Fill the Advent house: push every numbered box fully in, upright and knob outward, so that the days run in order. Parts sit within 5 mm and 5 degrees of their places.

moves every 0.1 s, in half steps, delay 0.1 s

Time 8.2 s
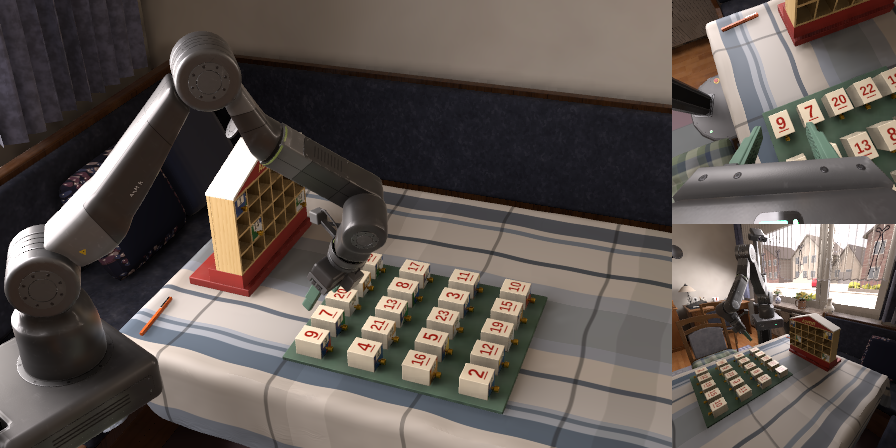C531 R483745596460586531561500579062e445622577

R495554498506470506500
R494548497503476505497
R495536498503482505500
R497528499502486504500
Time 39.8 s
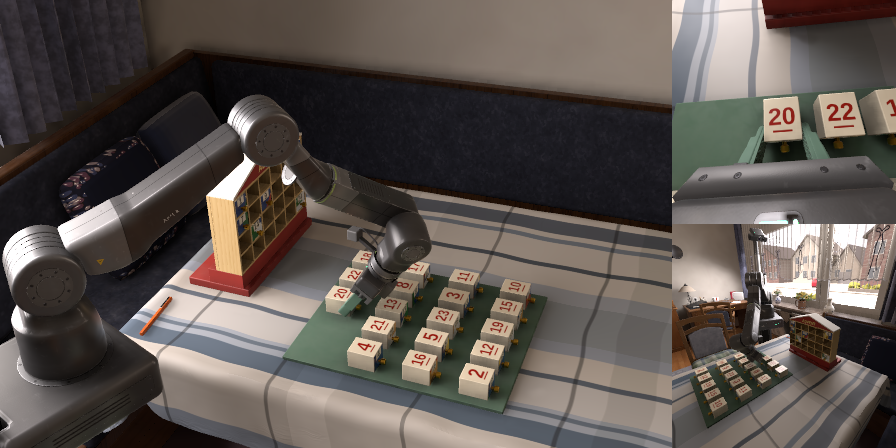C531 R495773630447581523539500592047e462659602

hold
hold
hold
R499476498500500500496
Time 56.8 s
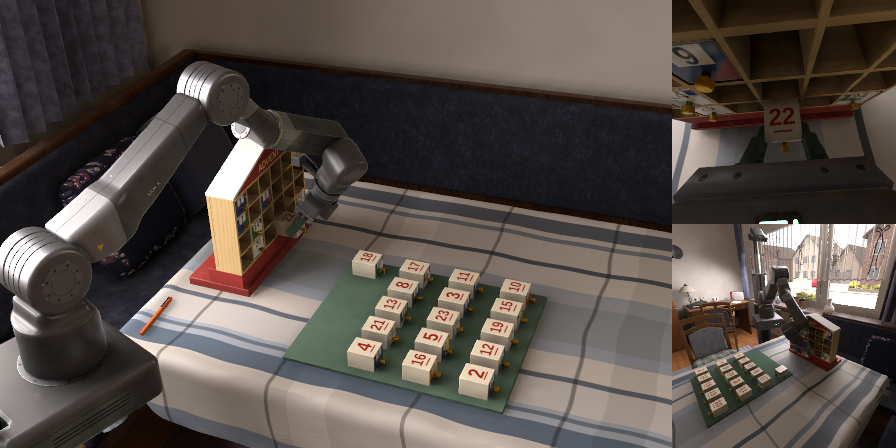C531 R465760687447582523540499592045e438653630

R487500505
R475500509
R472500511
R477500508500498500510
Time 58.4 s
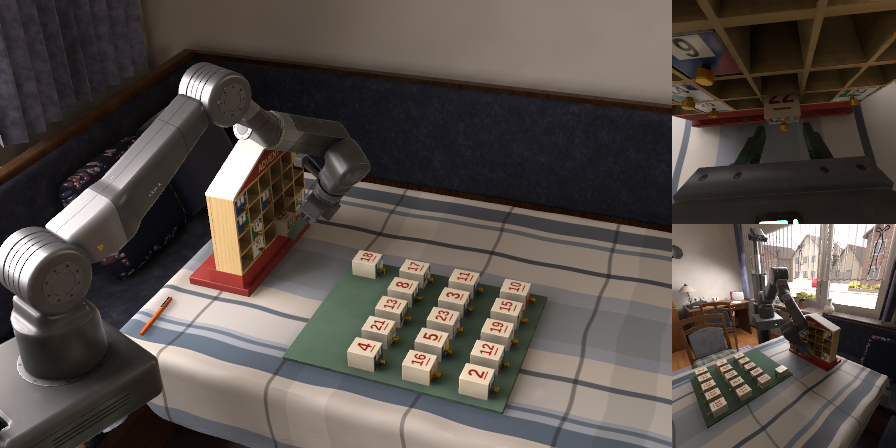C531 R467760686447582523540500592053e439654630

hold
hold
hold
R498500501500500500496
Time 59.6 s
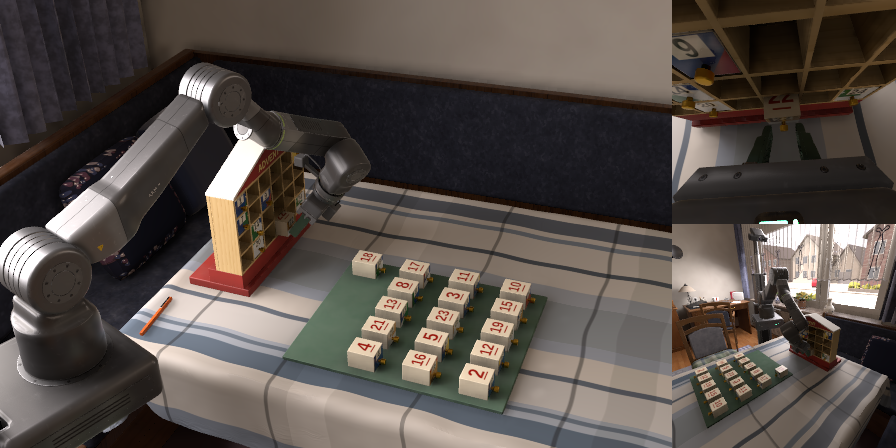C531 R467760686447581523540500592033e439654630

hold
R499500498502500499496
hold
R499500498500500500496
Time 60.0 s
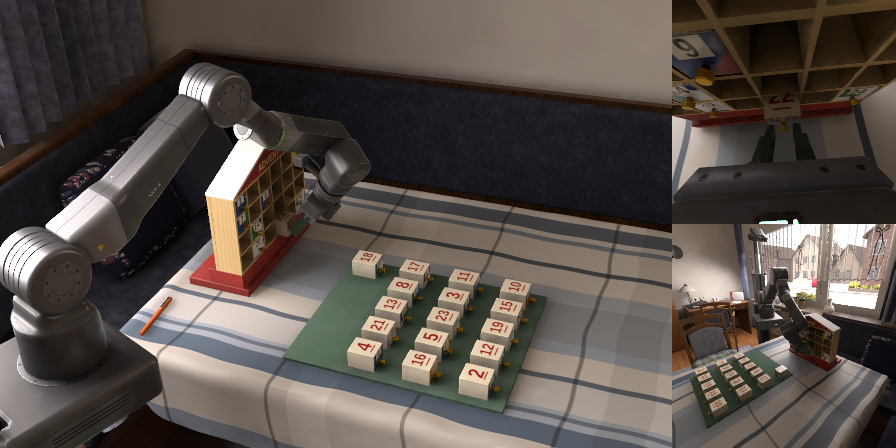C531 R467760686447581523540500592025e439654630

hold
R496502502
R487502505
R475500509
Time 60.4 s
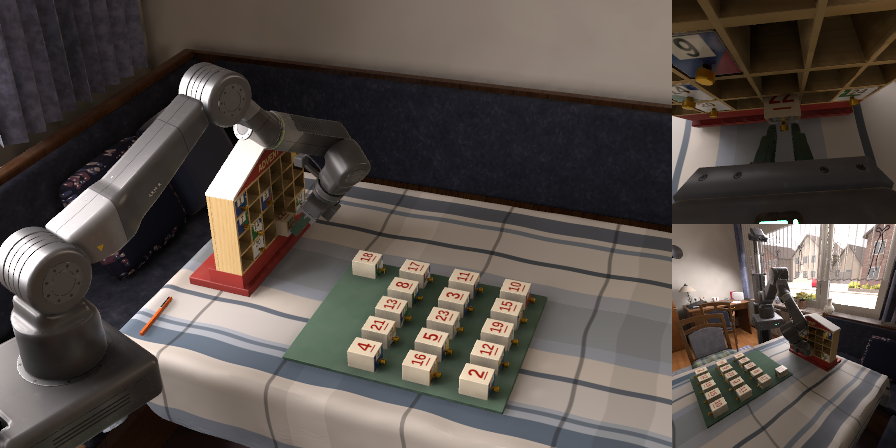C531 R467760686447581523540500592021e439654630

R470500511
R468502512
R472502511
R479500507
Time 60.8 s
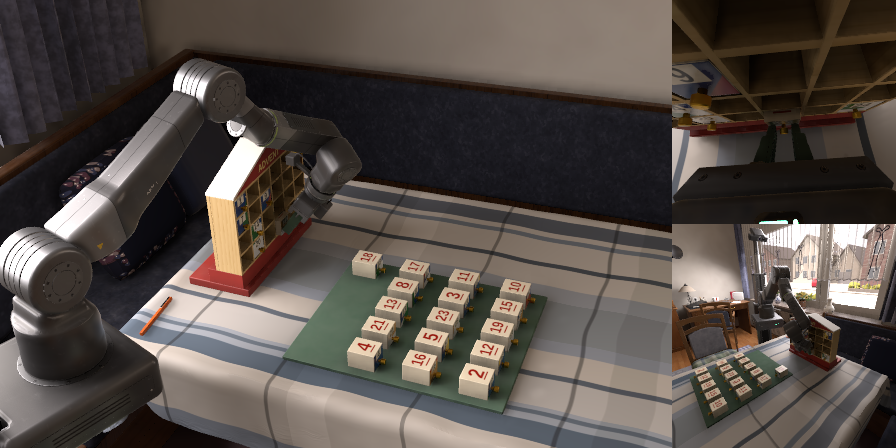C531 R461760688447582523540500592021e436652631

hold
R496502500
hold
hold
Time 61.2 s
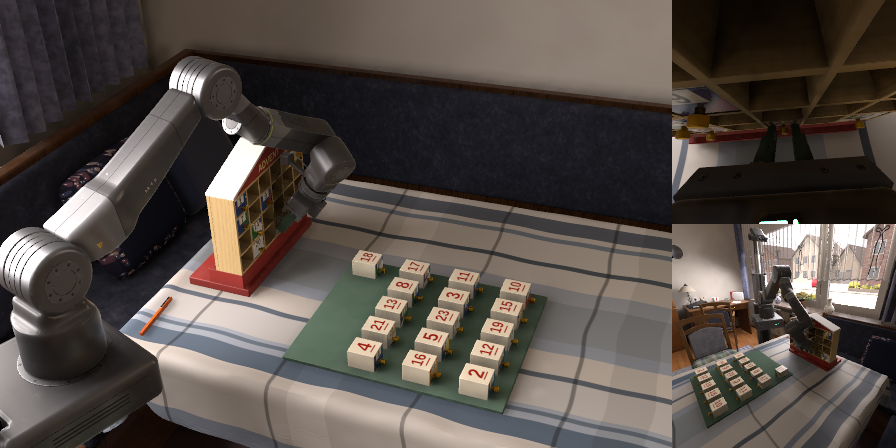C531 R459760689447582523540500592021e435651632

R518500491500500500534
R543498479
R570492465499500498500
R586484457498500496500
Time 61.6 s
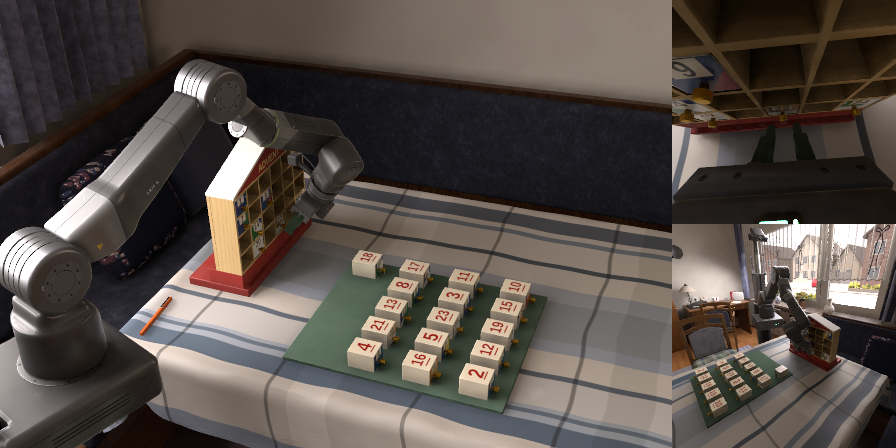C531 R465760687447582523540500592035e437652631

R591472450498500492500
R592466447498500492500
R591466445496500493500
R591474445496500493500
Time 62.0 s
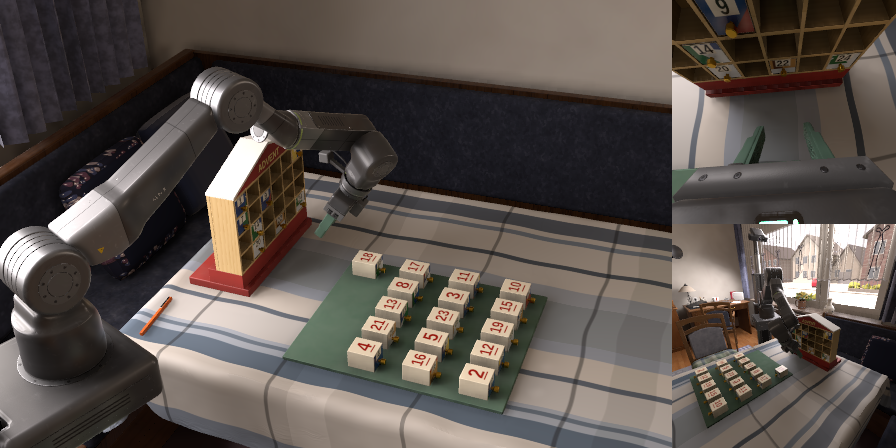C531 R485753676451584522540499592055e445654624

R586486448496500493500
R578502452496500493500
R561524461497500495500
R542538473498500496500
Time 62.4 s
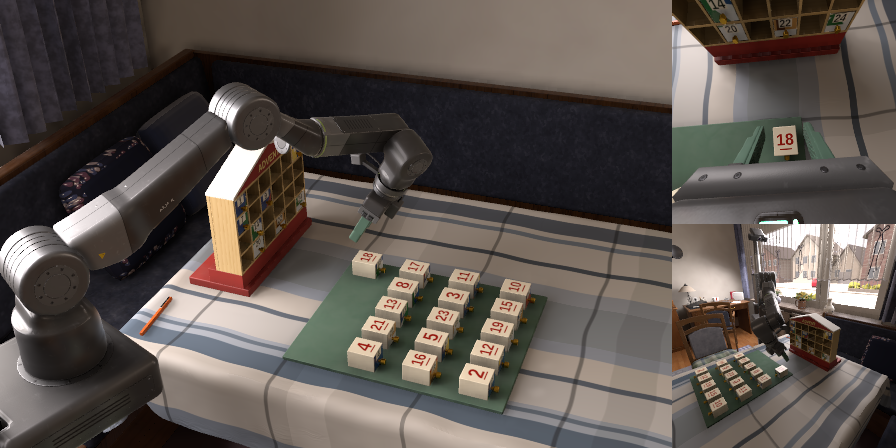C531 R504752665455587519540500592055e453659617

R522542486
R508536494501500497500
R501526497
R497516499499500498500
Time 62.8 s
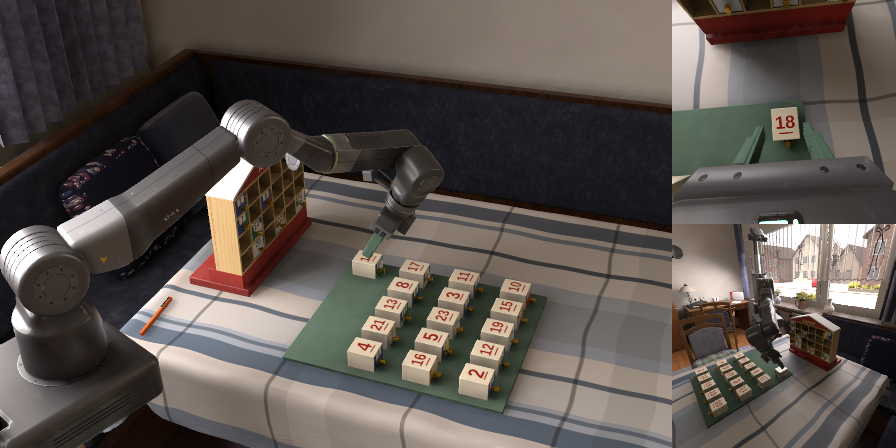C531 R509760662456588519540500592055e457667616

hold
hold
hold
hold
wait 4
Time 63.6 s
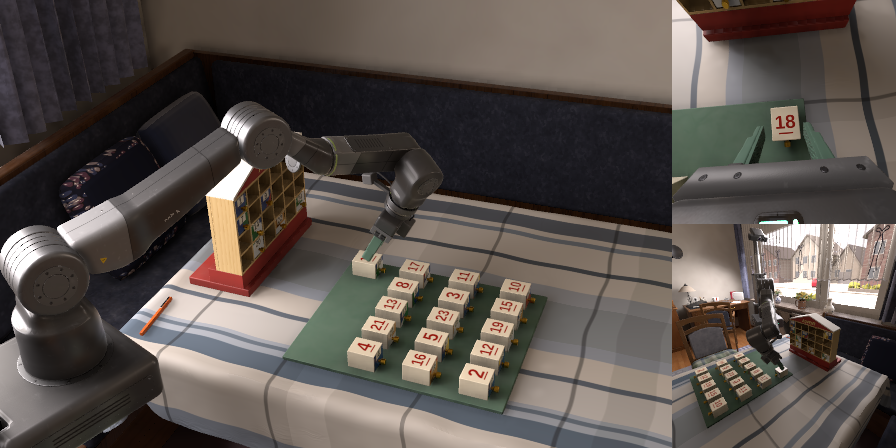C531 R509761662457588519540500592055e457668617

hold
R501516502
R502534504
R501546502
R500548500
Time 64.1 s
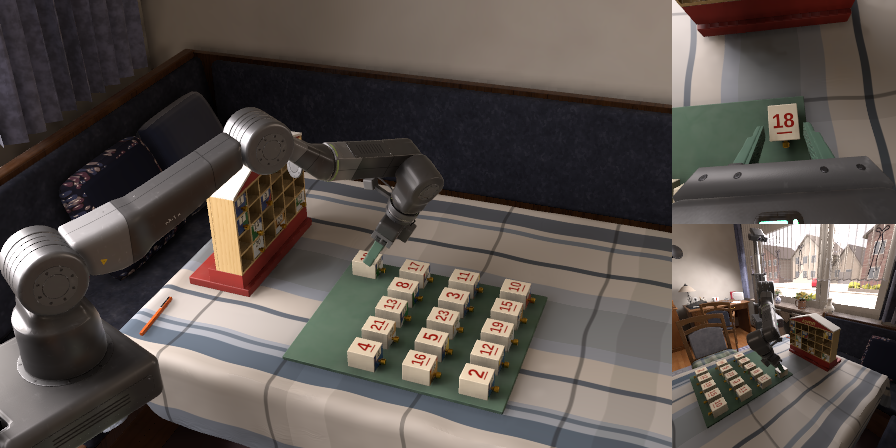C531 R509766663457588519540500592055e458672617

R499540498
R497530499
R497514499
hold
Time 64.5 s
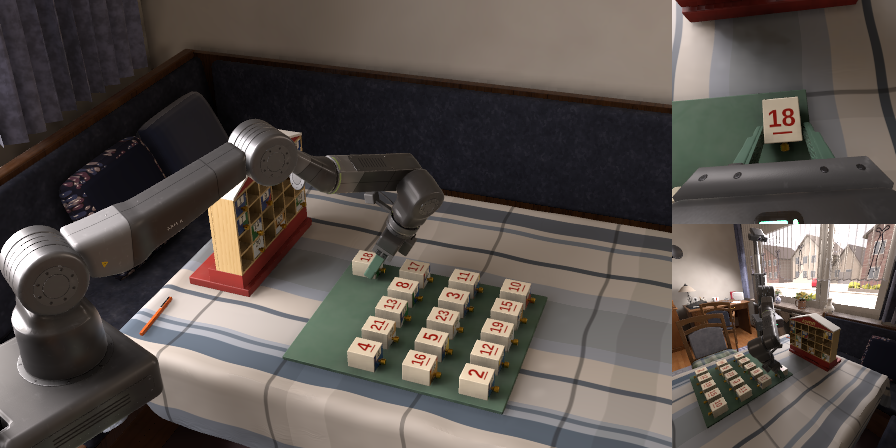C531 R509774663457588519540500592055e459678618

hold
R498500501500500500496
hold
hold
R499500498
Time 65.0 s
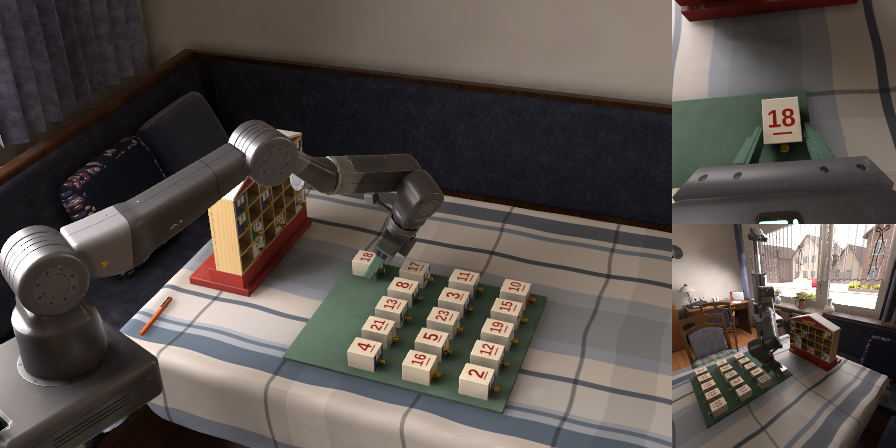C531 R509774663457588519540500592055e459678618

hold
R499500498500500500496
R497500499
R497500499500500500496
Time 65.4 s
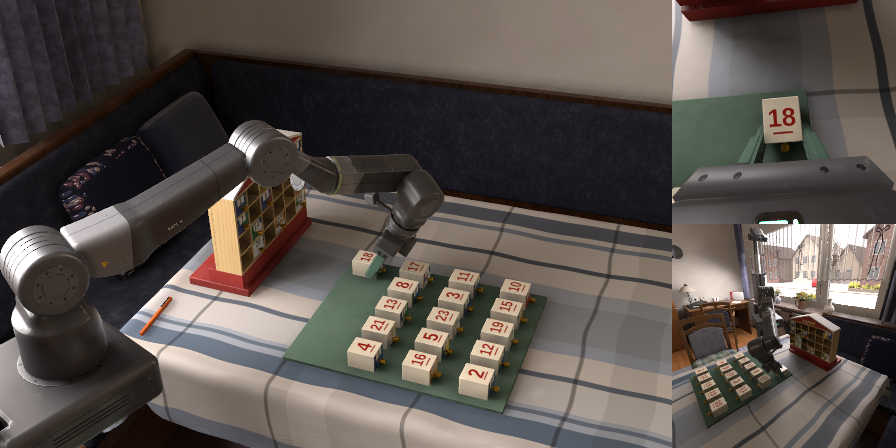C531 R509774663457588519540500592047e459678618

hold
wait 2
R498500501500500500496
hold
hold
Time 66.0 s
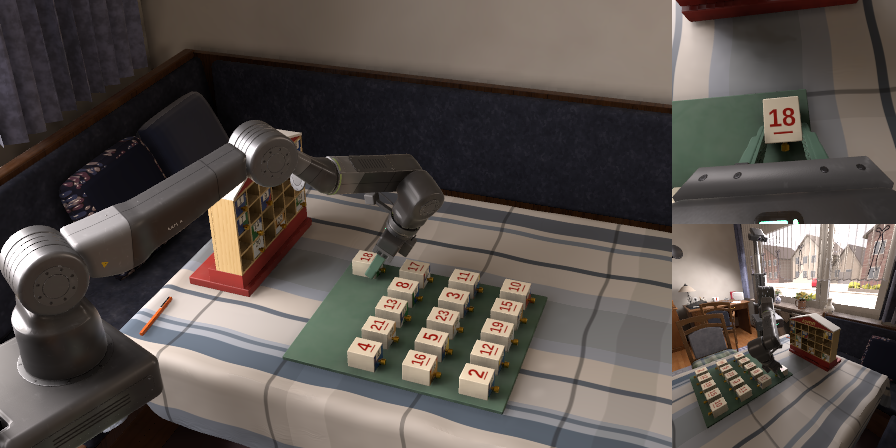C531 R509774663457588519540500592045e459678618

hold
R497480499
R497460499
R499452498499500494500
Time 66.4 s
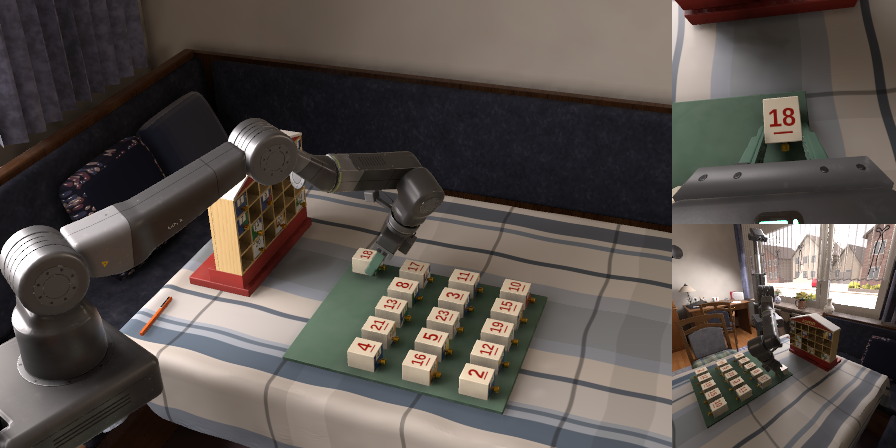C531 R509771663457588519540500592045e459677618

R499456498497500490500
R498456505492500481500
R496458514489500474500
R493464524486498469500
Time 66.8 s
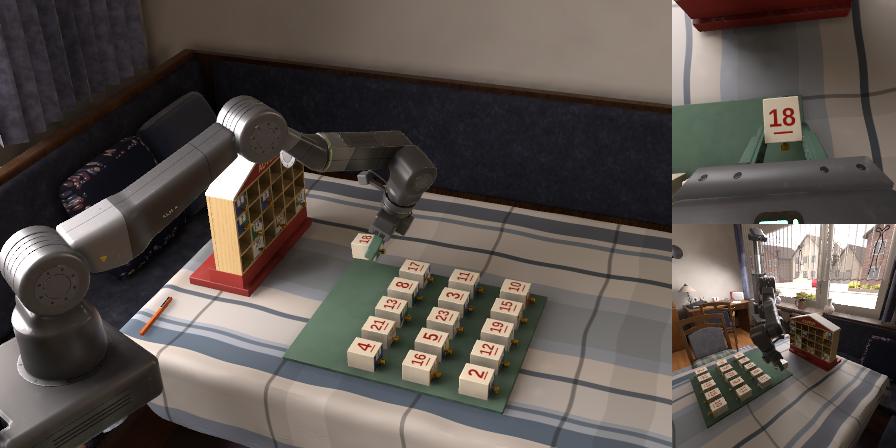C531 R510762663464592516540499592045e455666618

R490474532485500467500
R488482533487500471500
R488488533490500476500
R488492538491500478500
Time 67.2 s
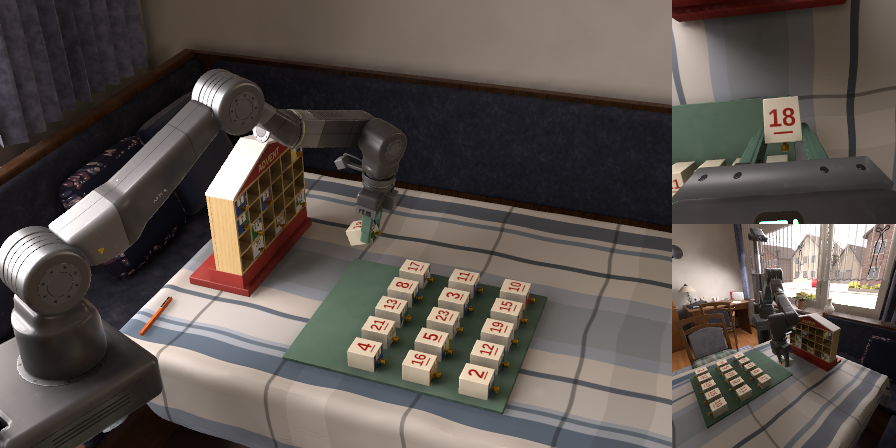C531 R508755670487599505539500592045e445655624

R484494547491500478500
R476490565493500483500
R466486581
R461488580504500507500
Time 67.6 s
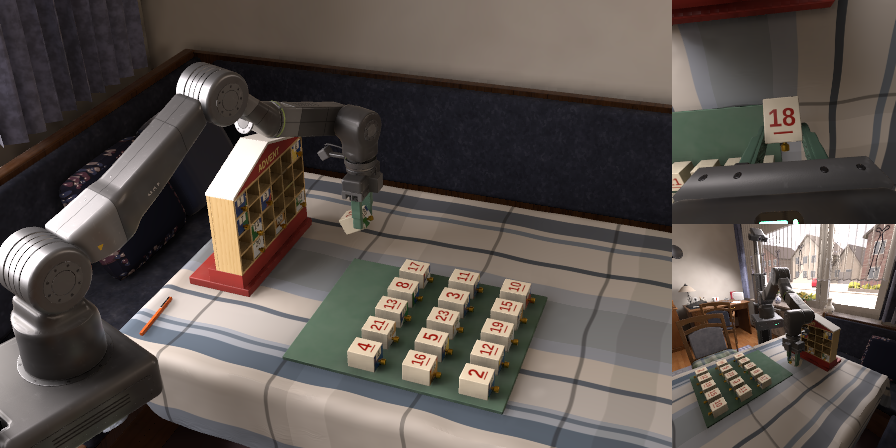C531 R503753683501600500539500592045e438654631

R460490569509500522500
R459490560514500531500
R459492551516500535500
R458494545516500535500
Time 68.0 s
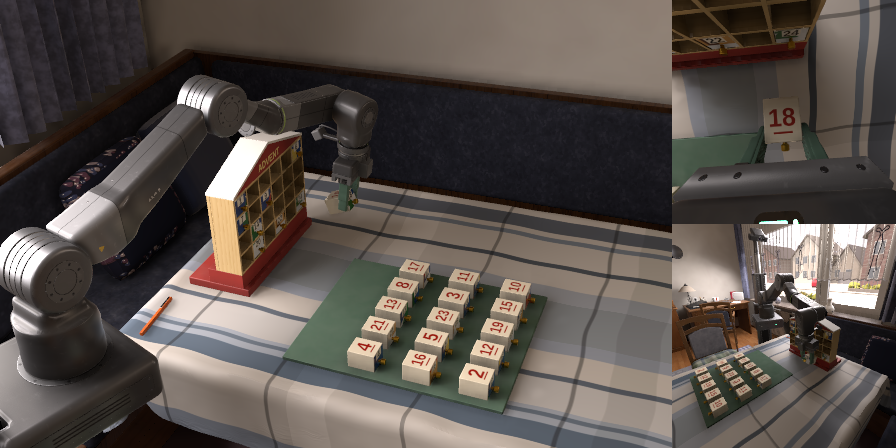C531 R495751698485599506539500592045e436662637

R459494538515500533500
R462494531512500527500
R463494524510500524500
R468498517509500518500
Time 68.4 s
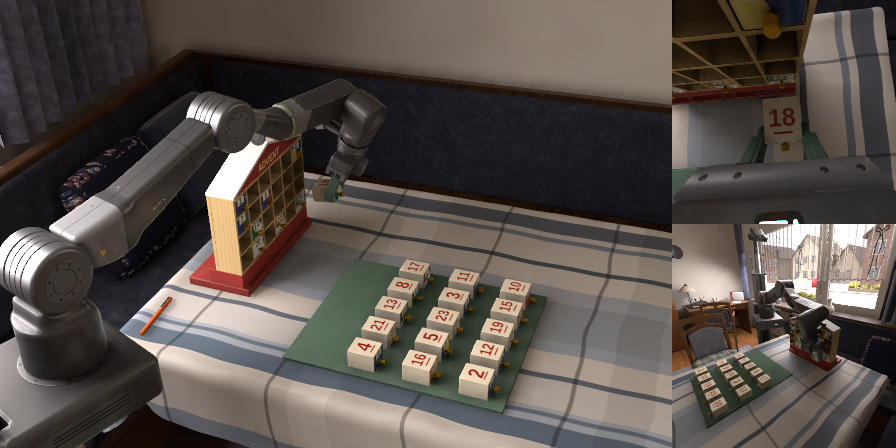C531 R487750706465593515539500592045e439671638

R476498510506500511500
R482498505503500505500
R486500503
hold
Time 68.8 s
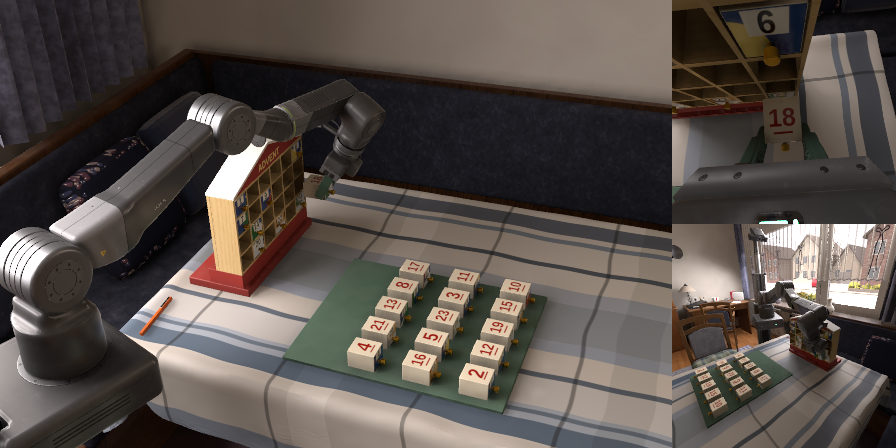C531 R482749709457588519539500592045e439672638

hold
hold
hold
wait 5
R485502501
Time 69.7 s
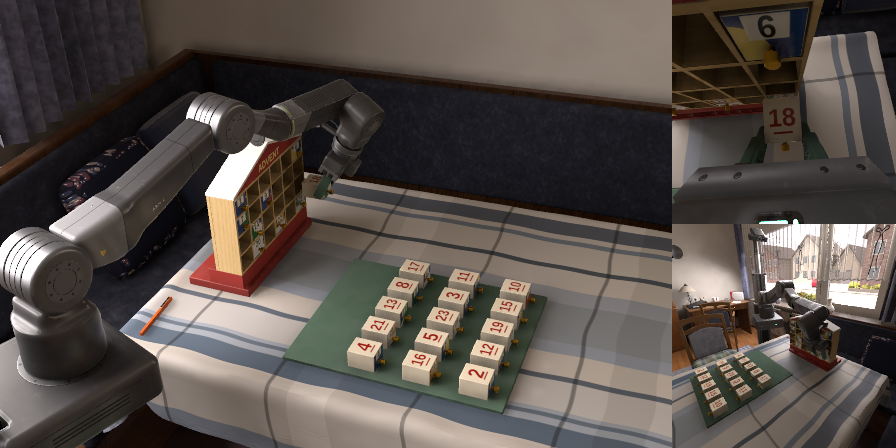C531 R481749709457588519539500592045e439672639

R474502507500502500500
R472500508
R479500507
R486500503
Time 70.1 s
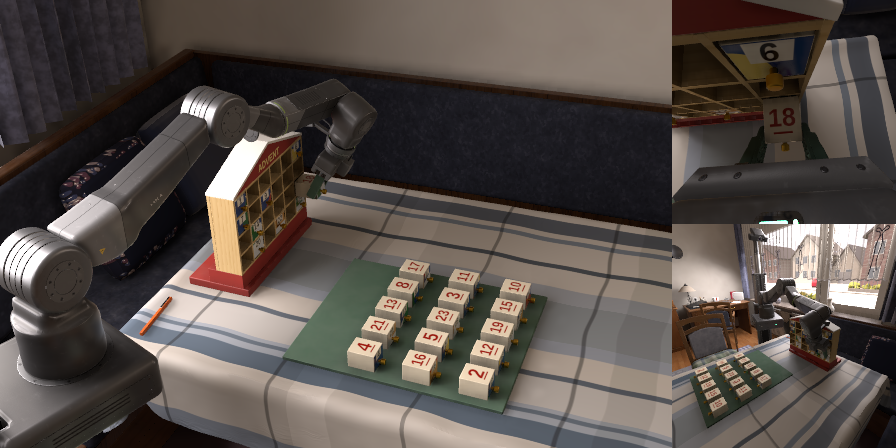C531 R477749710457588519540500592045e436669639

hold
hold
hold
R488500502
R480500506
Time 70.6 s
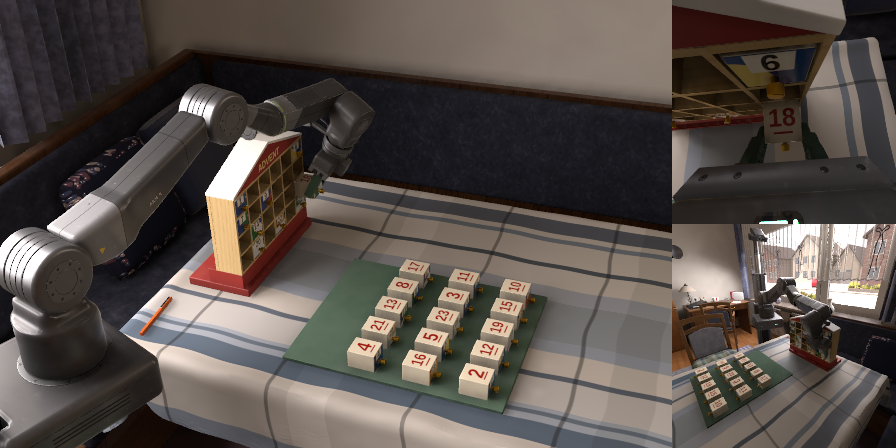C531 R476749711457588519540500592045e436668640

R479500507
R482500505500500500510
R490500503500500500508
R496500500
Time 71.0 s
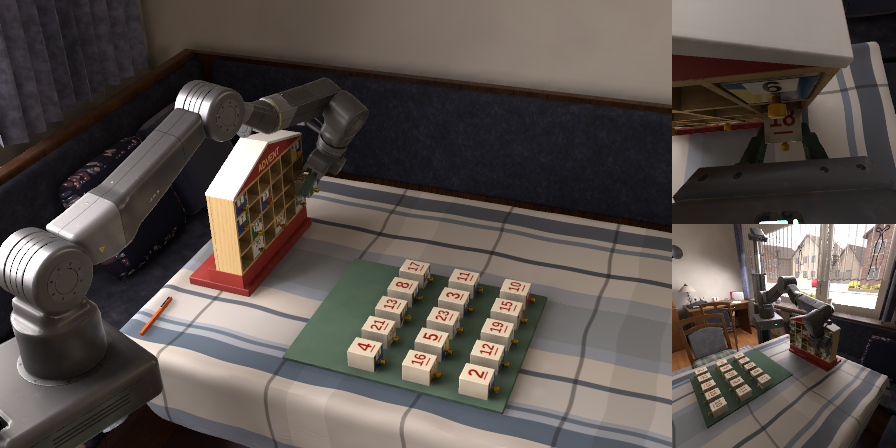C531 R473749712457588519540500592045e434666640

hold
hold
R508500494502500504500
R517500489505500509500
